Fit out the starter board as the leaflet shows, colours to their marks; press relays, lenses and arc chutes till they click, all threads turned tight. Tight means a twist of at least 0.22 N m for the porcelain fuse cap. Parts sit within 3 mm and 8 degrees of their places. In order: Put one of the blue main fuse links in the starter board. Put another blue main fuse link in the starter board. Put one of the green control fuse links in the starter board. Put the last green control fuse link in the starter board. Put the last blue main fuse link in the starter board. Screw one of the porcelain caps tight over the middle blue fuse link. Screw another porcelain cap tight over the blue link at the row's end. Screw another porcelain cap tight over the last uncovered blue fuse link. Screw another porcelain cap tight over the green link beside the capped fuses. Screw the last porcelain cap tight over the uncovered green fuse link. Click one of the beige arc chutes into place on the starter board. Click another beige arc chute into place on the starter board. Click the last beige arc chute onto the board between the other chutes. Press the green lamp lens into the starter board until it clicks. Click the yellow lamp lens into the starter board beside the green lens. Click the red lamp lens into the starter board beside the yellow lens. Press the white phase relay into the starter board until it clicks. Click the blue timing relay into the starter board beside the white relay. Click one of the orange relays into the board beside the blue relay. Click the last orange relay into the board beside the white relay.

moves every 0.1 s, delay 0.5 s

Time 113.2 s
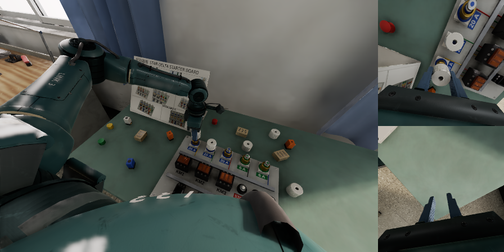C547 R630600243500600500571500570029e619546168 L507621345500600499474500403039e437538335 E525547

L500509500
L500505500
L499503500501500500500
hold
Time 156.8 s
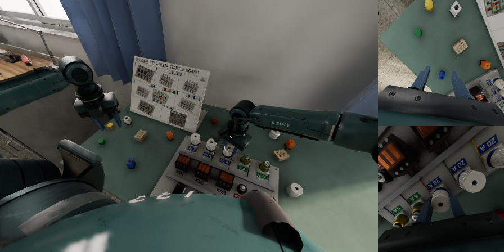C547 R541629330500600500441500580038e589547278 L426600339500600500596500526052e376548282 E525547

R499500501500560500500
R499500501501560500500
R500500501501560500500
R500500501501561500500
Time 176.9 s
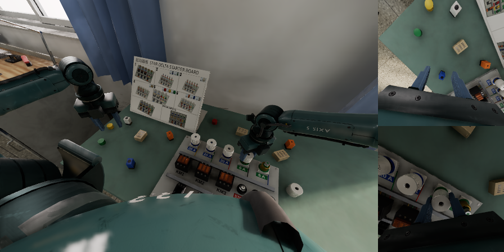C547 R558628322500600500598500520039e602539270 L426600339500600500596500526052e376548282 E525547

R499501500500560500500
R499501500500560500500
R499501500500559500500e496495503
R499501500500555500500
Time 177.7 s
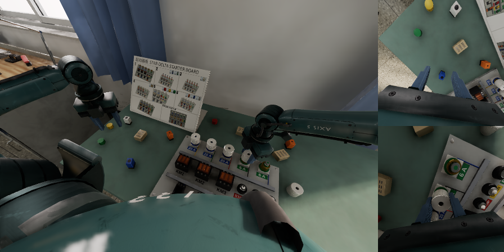C547 R558627322500600500506500400039e601537271 L426600339500600500596500526052e376548282 E525547

R499501500500499500510
R499501500500499500509
hold
hold
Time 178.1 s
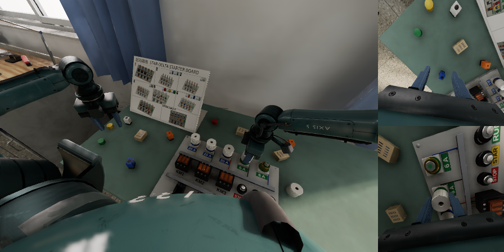C547 R557628322500600500455500411039e600536271 L426600339500600500596500526052e376548282 E525547

R501500500500496500500
R501500500500476500500
R501500500500454500500
R500500500500443500500
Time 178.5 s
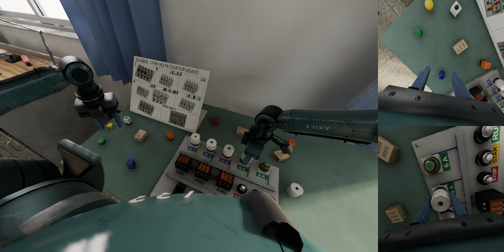C547 R557628322500600500455500411048e600536272 L426600339500600500596500526052e376548282 E525547

R500500500500440500500
R500500500500440500500
R500501500500440499500e499501501
R500500501500440499500
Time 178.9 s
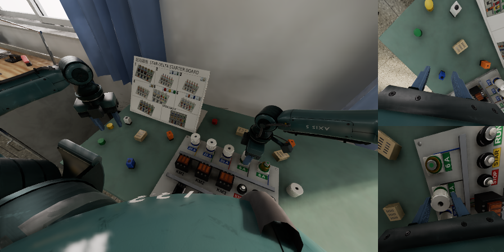C547 R557628322500600500467500406048e600536271 L426600339500600500596500526052e376548282 E525547

R500500501500440500500
R500500500500439500500
R500500500500440500500
R500500499500439500500e500501500
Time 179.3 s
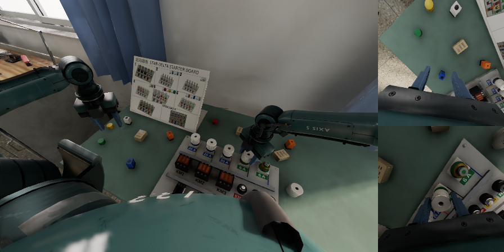C547 R557628322500600500548500412048e601538271 L426600339500600500596500526052e376548282 E525547

R500500500500439500500
R500500500500440500500
R500500500500440500500
R500500500500440500500
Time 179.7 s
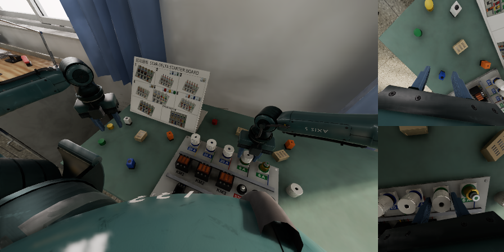C547 R557628322500600500598500479048e601540271 L426601339500600500596500526052e376548282 E525547

R500500500499440500500e500500501
R500500500499440500500
R500500500500440500500
R500500500500440500500
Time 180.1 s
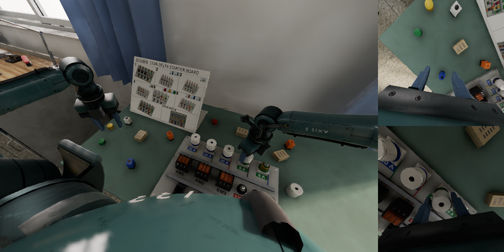C547 R557628322500600500579500561048e602540270 L426601339500600500596500526052e376548282 E525547

R500500500500440500500e500499500
R500500500500440500500
R500500500500440500500
R500500500500440500500
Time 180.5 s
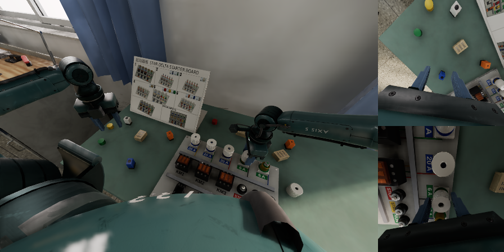C547 R557628322500600500504500600048e602540270 L426600339500600500596500526052e376548282 E525547

R500500500500440500500
R500500500500440500500
R500500500500444500460e500498500
R500500500500464500460
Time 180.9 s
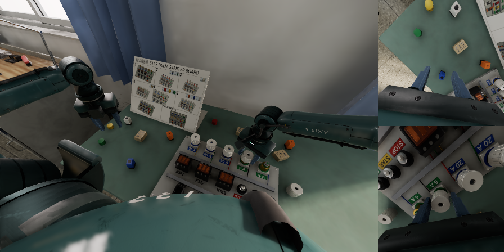C547 R557628322500600500427500568048e602541270 L426601339500600500596500526052e376548282 E525547

R500500500500486499460
R499500500500498500490
R499500500500504500490
R499500500500524500490
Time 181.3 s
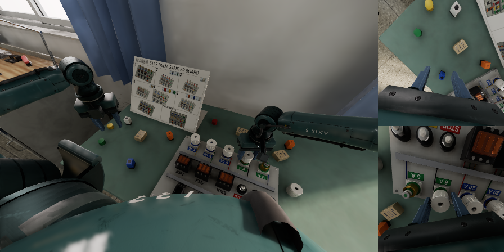C547 R557628322500600500401500488048e603542270 L426601339500600500596500526052e376548282 E525547

R499500500500546500500
R499500500500559500500
R499500500500561500500
R499500500500560500500e499497501
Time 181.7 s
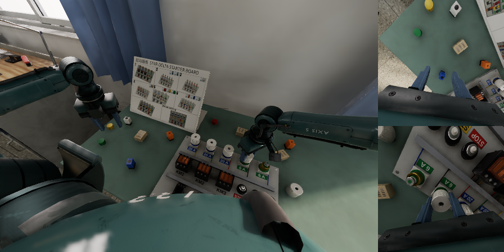C547 R558628322500600500409500458038e602541270 L426601339500600500596500526052e376548282 E525547

R499500500500561500500
R499500500500561500500
R499500500500560500500
R499500500500561500500
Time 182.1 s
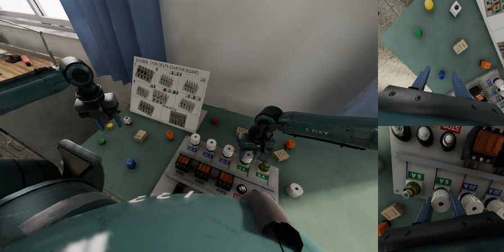C547 R558628322500600500401500511038e602542270 L426601339500600500596500526052e376548282 E525547

R499500500500560500500e500497501
R499501500500560500500
R499501500500560500500
R499501500500561500500
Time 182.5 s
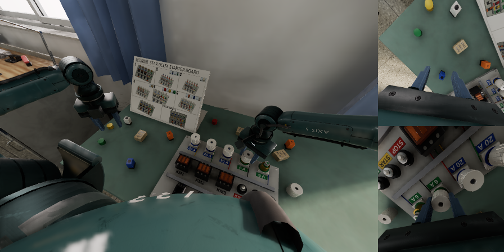C547 R558628322500600500443500582038e602541270 L426600339500600500596500526052e376548282 E525547

R499501500500560500500
R499501500501560500500e498497501
R499501500501560500500
R499501500500560500500
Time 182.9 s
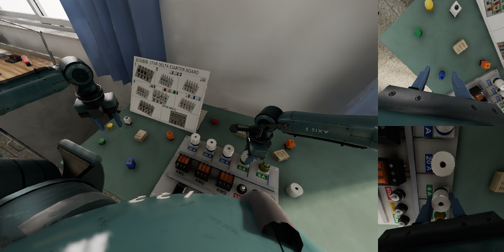C547 R558628322500600500526500597038e602540270 L426600339500600500596500526052e376548282 E525547

R499501500500561500500
R499501500501561500500
R499501500500560500500e497495502
R499501500500560500500
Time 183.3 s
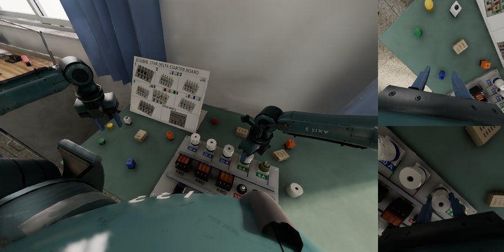C547 R558628322500600500590500543038e602540271 L426600339500600500596500526052e376548282 E525547

R499501500500560500500
R499501500500561500500
R499501500500560500500
R499501500500560500500
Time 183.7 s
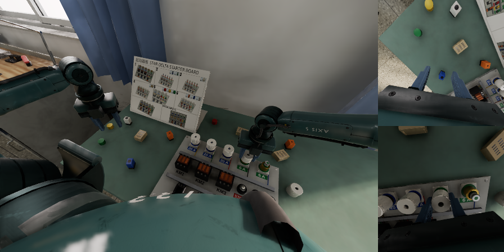C547 R558628322500600500591500458038e602540271 L426600339500600500596500526052e376548282 E525547

R499501500500556500500
R499501500500536500500
R499500500500514500500
R499500500500503500500
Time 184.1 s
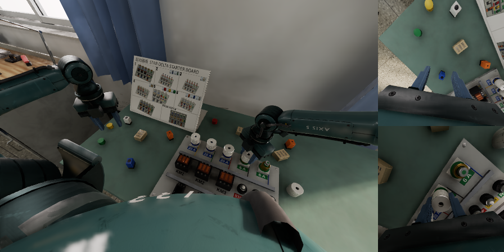C547 R558628322500600500527500404038e601537271 L426600339500600500596500526052e376548282 E525547

hold
hold
R499500500500499500510
hold
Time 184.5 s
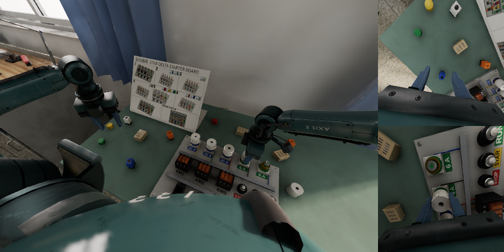C547 R557628322500600500457500410038e601537271 L426600339500600500596500526052e376548282 E525547

hold
hold
R501501500500496500500
R501501500500476500500
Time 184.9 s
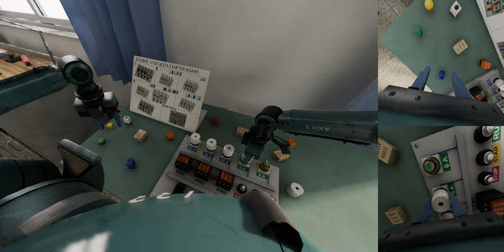C547 R557628322500600500454500411038e600537271 L426600339500600500596500526052e376548282 E525547

R501501500500454500500
R500501500500443500500
R499501500500441500500e499501501
R500500500500440500500
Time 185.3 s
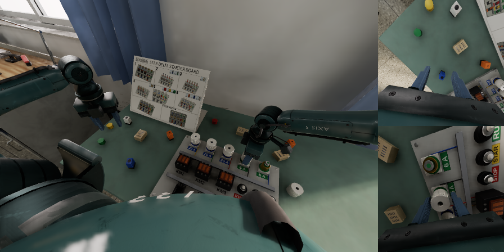C547 R557628322500600500455500411048e600537271 L426600339500600500596500526052e376548282 E525547

R500499501500439500500
R500500500500439500500
R500500500500440500500
R500500500500440500500
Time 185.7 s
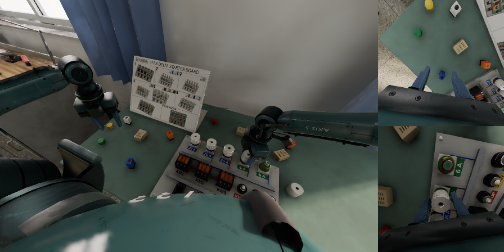C547 R557628322500600500507500400048e601538271 L426600339500600500596500526052e376548282 E525547

R500500500500440500500e500500500
R500500500500440500500
R500500500500440500500
R500501500500439500500
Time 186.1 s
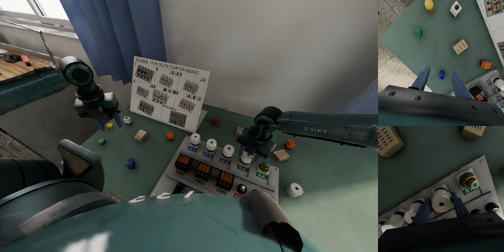C547 R557629322500600500581500441048e601539271 L426600339500600500596500526052e376548282 E525547

R500500500500439500500
R500500500500439500500e501498500
R500500500500440500500
R500500500500441500500
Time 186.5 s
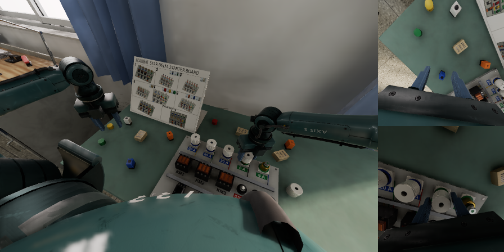C547 R557629322500600500598500522048e601540271 L426601339500600500596500526052e376548282 E525547

R500500500500440500500
R500500500500440500500
R500500500500439500500
R500500500499440500500e498499502
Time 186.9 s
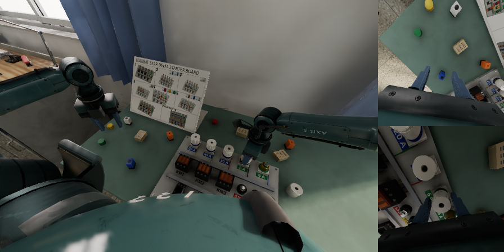C547 R557629322500600500546500589048e602541271 L426601339500600500596500526052e376548282 E525547

R500500500499440500500
R500500500500440500500
R500500500500440500500
R500500500500440500500
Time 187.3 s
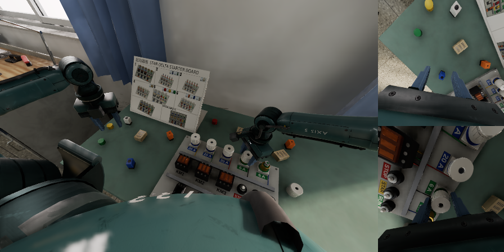C547 R557629322500600500462500592048e602541270 L426600339500600500596500526052e376548282 E525547

R500500500500444500460
R500500500500464500460
R500500500500485500460
R499500500500497500490
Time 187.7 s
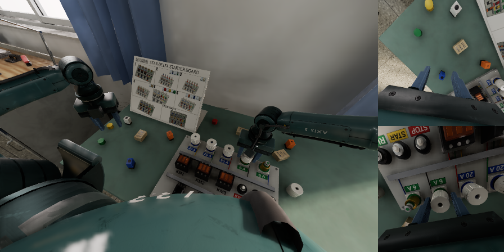C547 R557629322500600500405500531048e602541270 L426600339500600500596500526052e376548282 E525547

R499500500500504500490e498496502
R499500500500524500490
R499500500500546500500
R499500500500558500500
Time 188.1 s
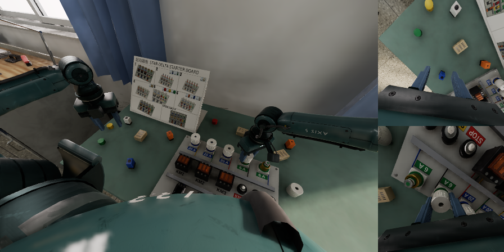C547 R558629322500600500408500460039e602542270 L426600339500600500596500526052e376548282 E525547

R499500500500561500500
R499500500500562500500
R499500500500561500500
R499500500501561500500e499497501
